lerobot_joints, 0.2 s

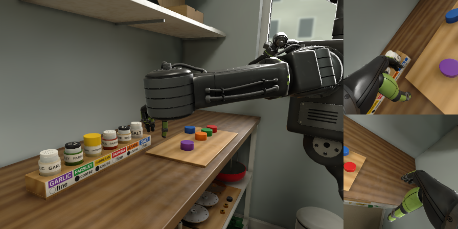R joints 87 78 -60 113 -101 84 -147, 453 -368 256, 0 -1 -100, 100 0 0, 96, tips 15 -12 123, 21 106 124, 4 106 125, -13 107 122, -28 104 102. L joints 72 65 -74 116 57 -66 46, 493 260 97, 0 0 -100, -99 15 0, 71, tips 15 -4 124, 24 -90 126, 6 -90 125, -10 -40 66, -21 -39 59. Torso joints 422. Base. Camera -132 811 333, 69 -69 -21, -70 -71 2
{"right_j1.pos": 86.8, "right_j2.pos": 77.8, "right_j3.pos": -60.2, "right_j4.pos": 112.8, "right_j5.pos": -101.2, "right_j6.pos": 84.5, "right_j7.pos": -146.9, "right_grip.pos": 100, "right_thumb_x.pos": 15.0, "right_thumb_y.pos": -12.0, "right_thumb_z.pos": 123.1, "right_index_x.pos": 21.1, "right_index_y.pos": 105.6, "right_index_z.pos": 124.2, "right_middle_x.pos": 4.0, "right_middle_y.pos": 106.3, "right_middle_z.pos": 125.3, "right_ring_x.pos": -12.5, "right_ring_y.pos": 106.7, "right_ring_z.pos": 121.6, "right_little_x.pos": -28.1, "right_little_y.pos": 104.4, "right_little_z.pos": 102.2, "left_j1.pos": 72.1, "left_j2.pos": 65.2, "left_j3.pos": -73.9, "left_j4.pos": 115.9, "left_j5.pos": 57.3, "left_j6.pos": -65.7, "left_j7.pos": 46.0, "left_grip.pos": 74, "left_thumb_x.pos": 14.9, "left_thumb_y.pos": -3.6, "left_thumb_z.pos": 124.4, "left_index_x.pos": 23.9, "left_index_y.pos": -89.7, "left_index_z.pos": 125.7, "left_middle_x.pos": 5.8, "left_middle_y.pos": -89.8, "left_middle_z.pos": 124.9, "left_ring_x.pos": -9.8, "left_ring_y.pos": -40.5, "left_ring_z.pos": 65.8, "left_little_x.pos": -21.1, "left_little_y.pos": -39.0, "left_little_z.pos": 59.3, "t1.pos": 422.5, "forward.pos": 0.0, "left.pos": 0.0, "turn_left.pos": 0.0}

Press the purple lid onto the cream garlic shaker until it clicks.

{"right_j1.pos": 86.8, "right_j2.pos": 77.8, "right_j3.pos": -60.2, "right_j4.pos": 112.8, "right_j5.pos": -101.2, "right_j6.pos": 84.4, "right_j7.pos": -146.9, "right_grip.pos": 100, "right_thumb_x.pos": 14.9, "right_thumb_y.pos": -12.0, "right_thumb_z.pos": 123.1, "right_index_x.pos": 21.1, "right_index_y.pos": 105.6, "right_index_z.pos": 124.3, "right_middle_x.pos": 3.9, "right_middle_y.pos": 106.3, "right_middle_z.pos": 125.3, "right_ring_x.pos": -12.6, "right_ring_y.pos": 106.7, "right_ring_z.pos": 121.6, "right_little_x.pos": -28.2, "right_little_y.pos": 104.3, "right_little_z.pos": 102.2, "left_j1.pos": 70.4, "left_j2.pos": 59.5, "left_j3.pos": -74.8, "left_j4.pos": 120.4, "left_j5.pos": 50.3, "left_j6.pos": -71.2, "left_j7.pos": 56.0, "left_grip.pos": 74, "left_thumb_x.pos": 14.9, "left_thumb_y.pos": -3.7, "left_thumb_z.pos": 124.4, "left_index_x.pos": 23.8, "left_index_y.pos": -90.4, "left_index_z.pos": 125.6, "left_middle_x.pos": 5.9, "left_middle_y.pos": -90.1, "left_middle_z.pos": 125.3, "left_ring_x.pos": -9.8, "left_ring_y.pos": -40.6, "left_ring_z.pos": 65.8, "left_little_x.pos": -20.9, "left_little_y.pos": -39.0, "left_little_z.pos": 59.3, "t1.pos": 422.4, "forward.pos": 0.0, "left.pos": 0.0, "turn_left.pos": 0.0}
